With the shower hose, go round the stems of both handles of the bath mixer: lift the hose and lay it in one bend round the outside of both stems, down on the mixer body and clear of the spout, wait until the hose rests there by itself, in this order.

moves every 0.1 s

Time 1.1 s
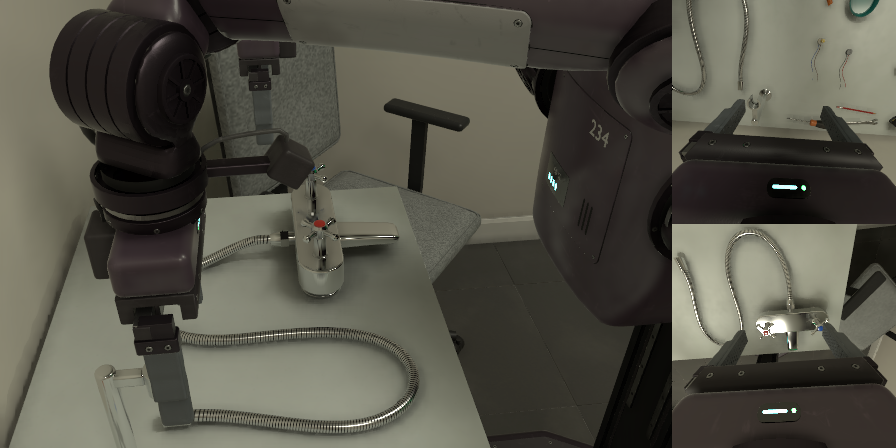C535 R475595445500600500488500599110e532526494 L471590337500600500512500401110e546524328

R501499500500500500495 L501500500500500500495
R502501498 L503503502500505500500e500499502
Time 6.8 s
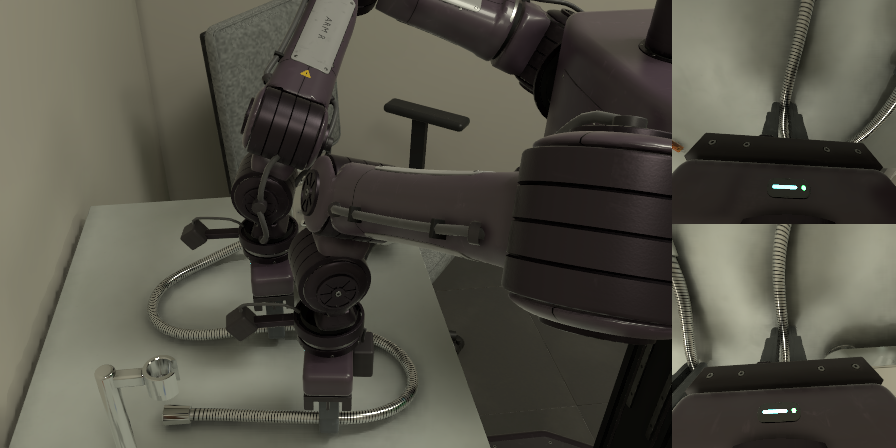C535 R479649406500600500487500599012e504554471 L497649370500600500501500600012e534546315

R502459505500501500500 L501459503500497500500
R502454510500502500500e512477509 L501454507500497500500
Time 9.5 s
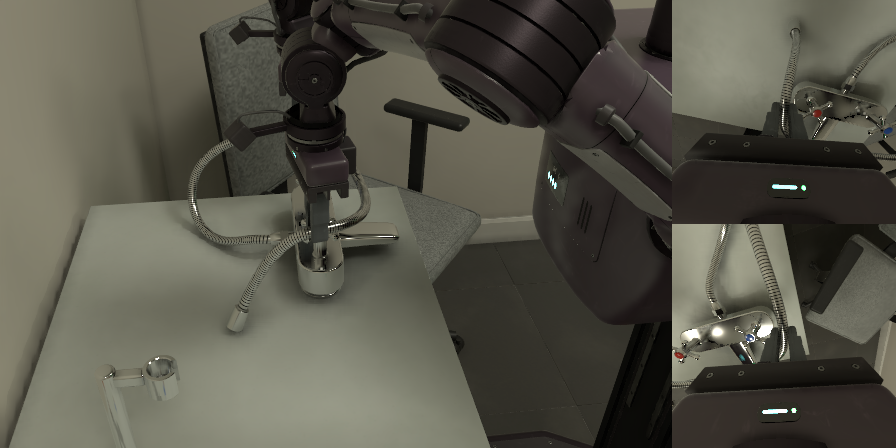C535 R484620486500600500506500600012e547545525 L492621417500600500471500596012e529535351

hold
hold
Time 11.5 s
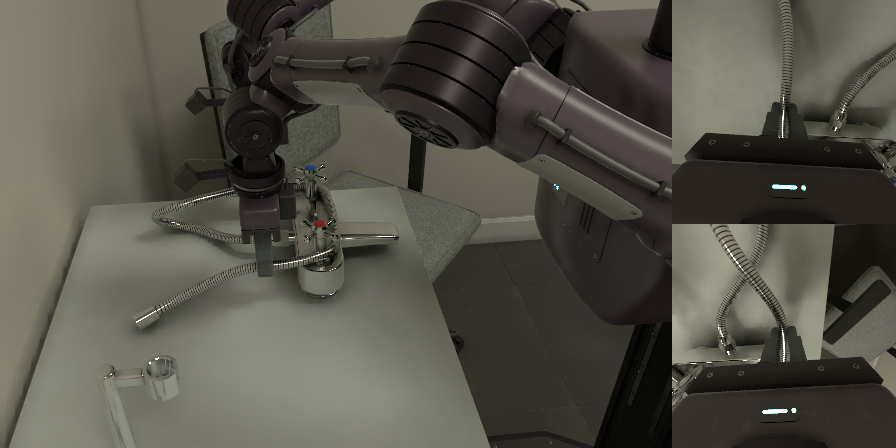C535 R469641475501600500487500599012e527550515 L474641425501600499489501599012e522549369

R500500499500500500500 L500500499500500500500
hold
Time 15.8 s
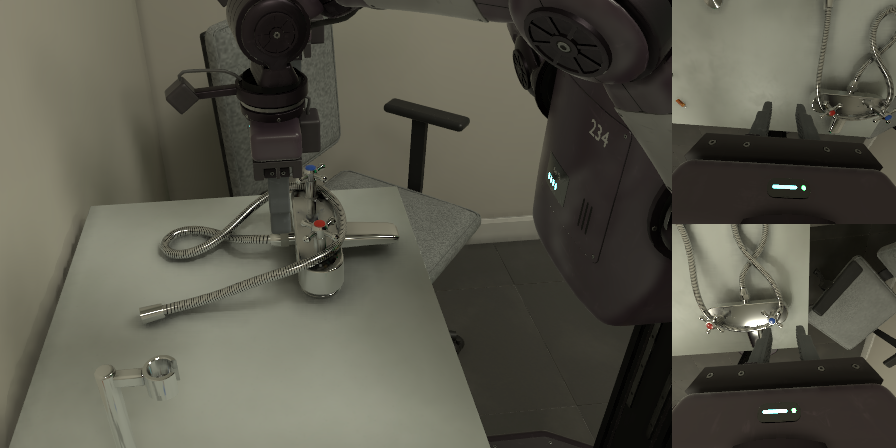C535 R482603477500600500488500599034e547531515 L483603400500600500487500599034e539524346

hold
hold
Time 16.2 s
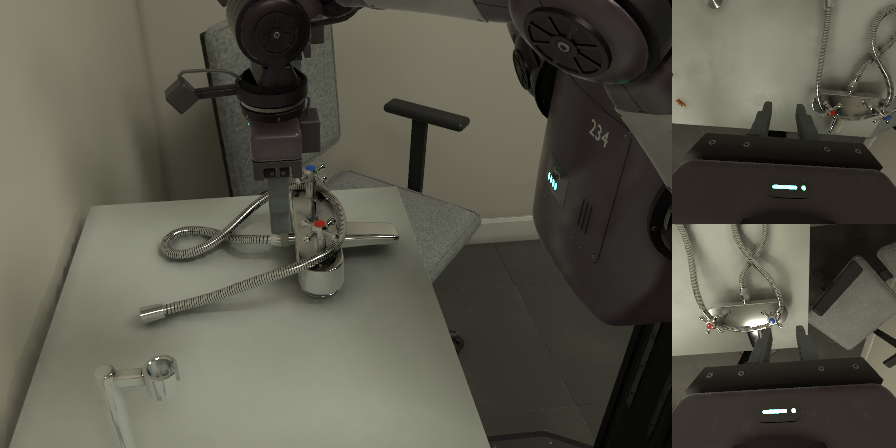C535 R482603477500600500488500599034e547531515 L483603400500600500487500599034e539524346

hold
hold
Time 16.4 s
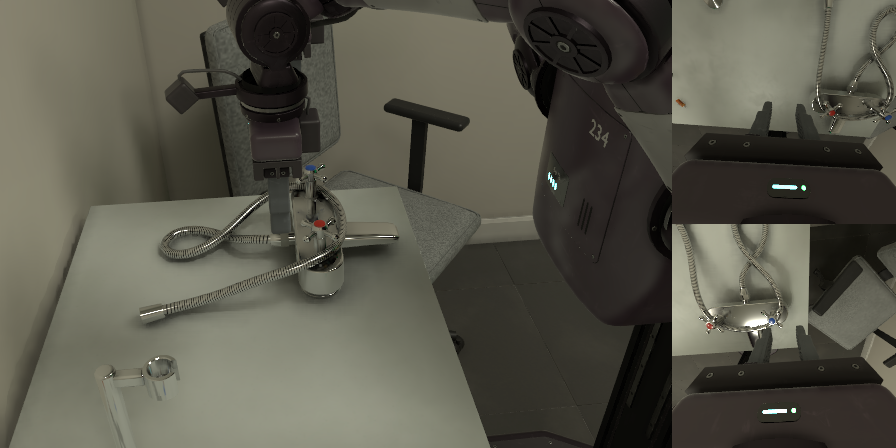C535 R482603477500600500488500599034e547531515 L483603400500600500487500599034e539524346

hold
hold
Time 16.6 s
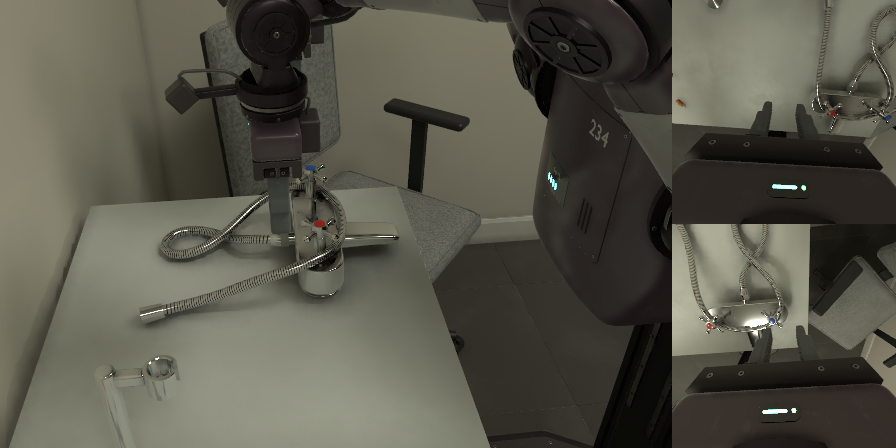C535 R482603477500600500488500599034e547531515 L483603400500600500487500599034e539524346

hold
hold
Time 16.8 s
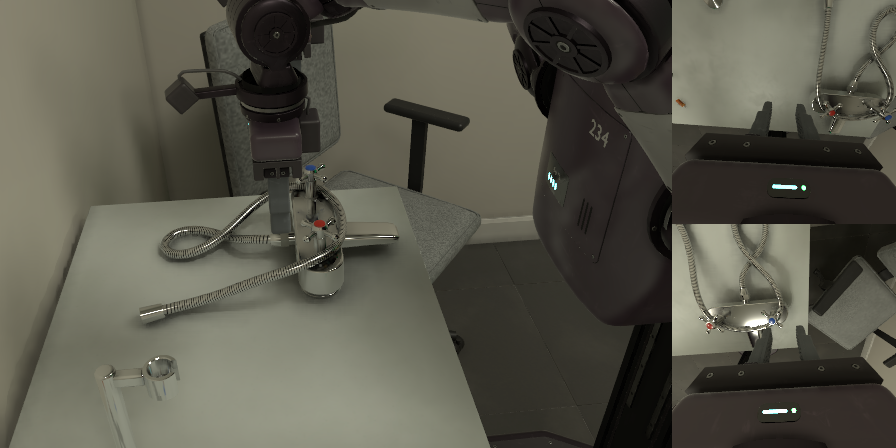C535 R482603477500600500488500599034e547531515 L483603400500600500487500599034e539524346

hold
hold
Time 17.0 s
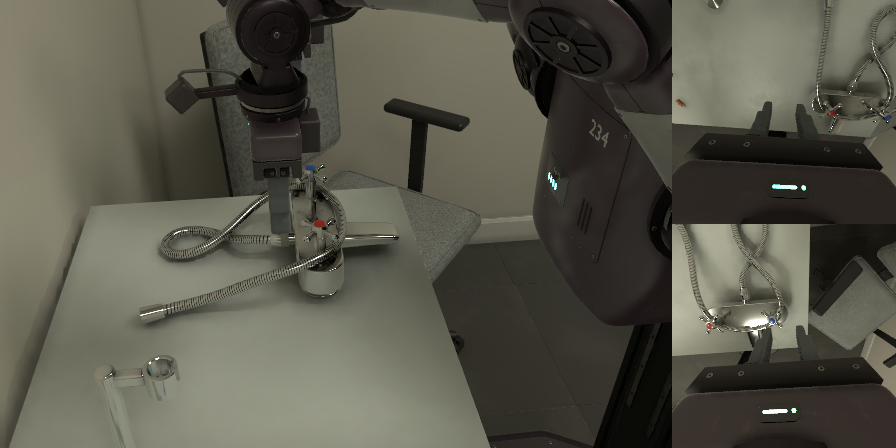C535 R482603477500600500488500599034e547531515 L483603400500600500487500599034e539524346

hold
hold
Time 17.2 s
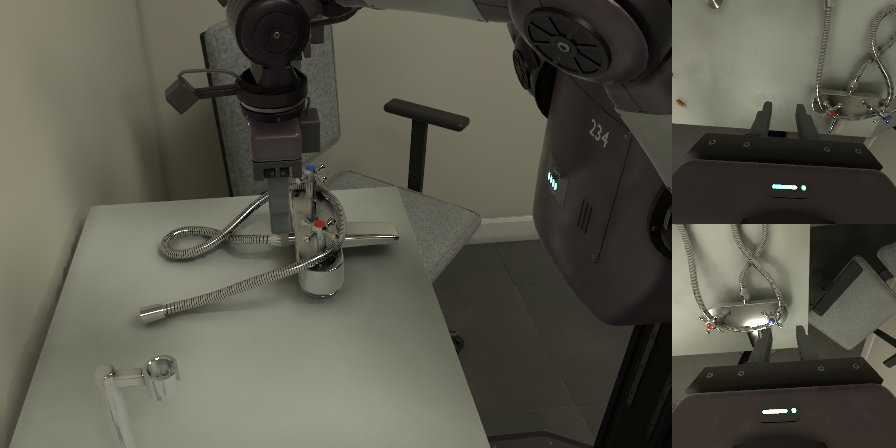C535 R482603477500600500488500599034e547531515 L483603400500600500487500599034e539524346

hold
hold
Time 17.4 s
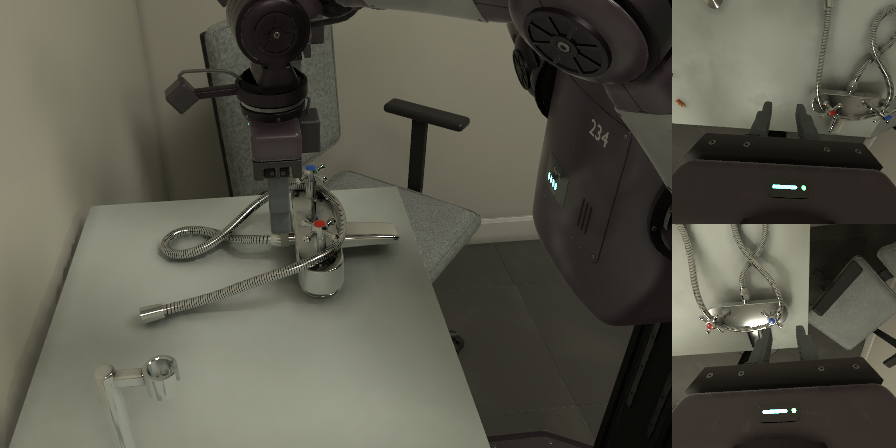C535 R482603477500600500488500599034e547531515 L483603400500600500487500599034e539524346

hold
hold
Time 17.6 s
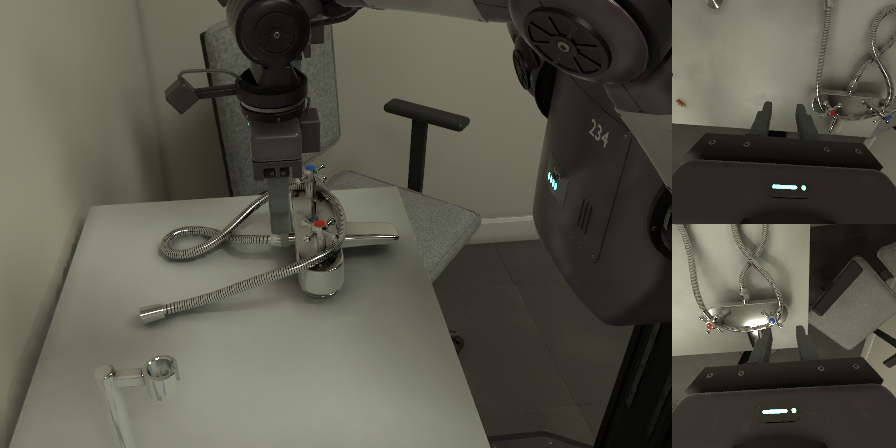C535 R482603477500600500488500599034e547531515 L483603400500600500487500599034e539524346

hold
hold
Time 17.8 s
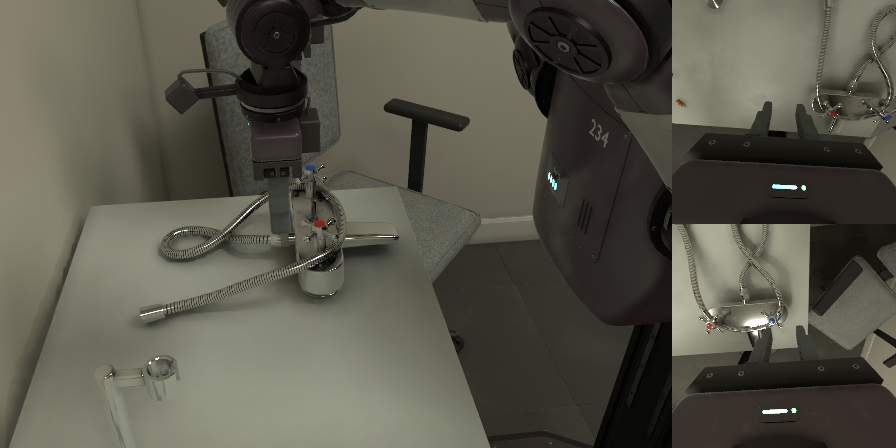C535 R482603477500600500488500599034e547531515 L483603400500600500487500599034e539524346

hold
hold
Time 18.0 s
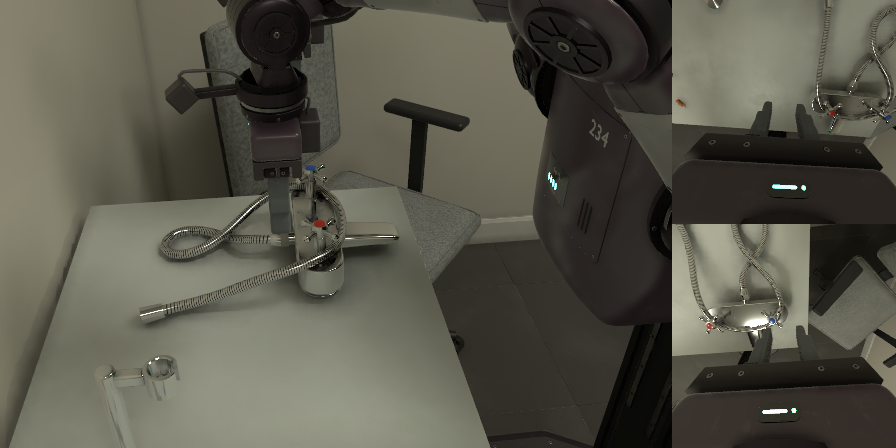C535 R482603477500600500488500599034e547531515 L483603400500600500487500599034e539524346

hold
hold
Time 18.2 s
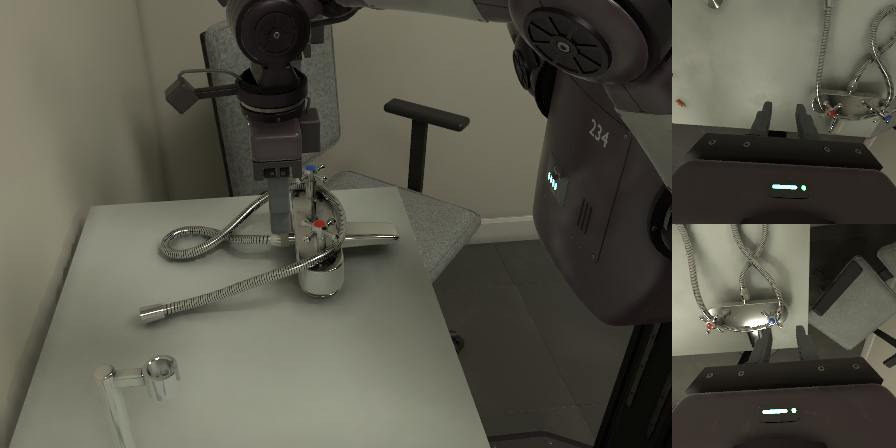C535 R482603477500600500488500599034e547531515 L483603400500600500487500599034e539524346

done
